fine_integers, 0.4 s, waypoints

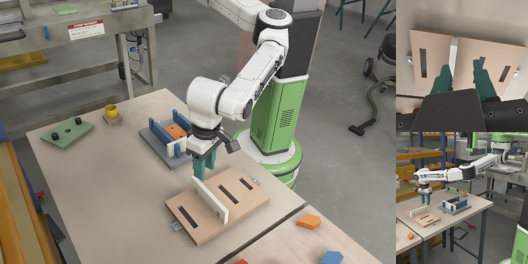R 481 543 105, 0 0 -100, -81 -59 0, 36. Base. Camera 691 1096 681, -26 -75 -61, -95 32 1
48134,54261,10454,27939,-14295,33,3568,0,0,0

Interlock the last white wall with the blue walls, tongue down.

48497,58754,9684,25664,-18173,-5,3568,-1,-1,0
